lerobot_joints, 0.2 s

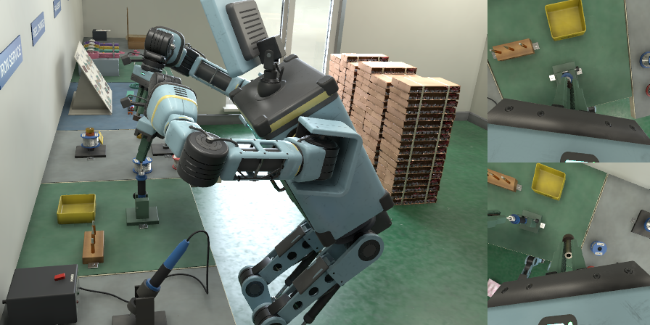R joints 144 38 -79 107 -80 98 -140, 500 -144 272, 29 8 -95, 50 -86 8, 11. L joints 130 24 -75 107 -94 96 56, 505 44 195, 29 -13 -95, -43 -90 -1, 8. Torso joints 324. Base. Camera 567 1409 728, -23 -90 -37, -97 23 6
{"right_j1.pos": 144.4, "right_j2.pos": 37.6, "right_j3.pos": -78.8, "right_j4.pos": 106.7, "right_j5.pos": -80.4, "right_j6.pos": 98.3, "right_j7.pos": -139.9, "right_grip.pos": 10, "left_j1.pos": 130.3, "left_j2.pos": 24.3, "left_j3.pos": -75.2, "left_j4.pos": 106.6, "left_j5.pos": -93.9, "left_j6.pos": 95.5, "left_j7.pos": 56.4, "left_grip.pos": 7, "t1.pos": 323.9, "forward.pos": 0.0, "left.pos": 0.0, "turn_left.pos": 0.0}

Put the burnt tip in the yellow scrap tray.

{"right_j1.pos": 144.4, "right_j2.pos": 37.6, "right_j3.pos": -78.8, "right_j4.pos": 106.5, "right_j5.pos": -80.5, "right_j6.pos": 98.3, "right_j7.pos": -140.0, "right_grip.pos": 0, "left_j1.pos": 131.9, "left_j2.pos": 23.0, "left_j3.pos": -74.1, "left_j4.pos": 102.3, "left_j5.pos": -92.9, "left_j6.pos": 96.3, "left_j7.pos": 52.2, "left_grip.pos": 0, "t1.pos": 324.0, "forward.pos": 0.1, "left.pos": 0.1, "turn_left.pos": 0.0}
